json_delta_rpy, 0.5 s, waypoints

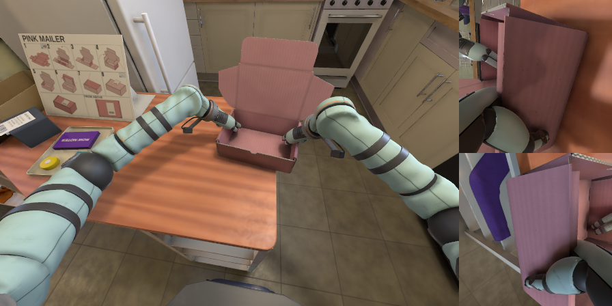R 618 -145 831, 56 -38 -74, 8 91 -41, 5, tips 14 45 103, 18 64 105, 4 61 104. L 659 96 829, 59 -2 -80, 18 98 11, 7, tips 13 -35 102, 18 -55 104, 4 -54 103. Base. Head 9 38. Camera 201 13 1264, 61 12 -78, 14 -99 -4

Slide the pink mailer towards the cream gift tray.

{"right": {"position": {"x": 1.2, "y": 0.6, "z": 3.1}, "rotation": {"roll": -0.9, "pitch": -0.1, "yaw": 0.0}, "grip": 0.00, "thumb": {"thumb_x": -6.1, "thumb_y": 23.7, "thumb_z": -14.3}, "index": {"index_x": 0.4, "index_y": -16.5, "index_z": -3.9}, "middle": {"middle_x": 0.8, "middle_y": -13.8, "middle_z": -5.0}}, "left": {"position": {"x": 0.1, "y": -3.0, "z": 3.3}, "rotation": {"roll": -0.3, "pitch": 0.1, "yaw": -0.4}, "grip": 0.00, "thumb": {"thumb_x": 4.1, "thumb_y": -27.4, "thumb_z": -15.3}, "index": {"index_x": -0.2, "index_y": 11.2, "index_z": -3.9}, "middle": {"middle_x": 0.0, "middle_y": 4.0, "middle_z": -1.1}}, "base": {"forward": 0.0, "left": -0.1, "turn_left": 0.0}}
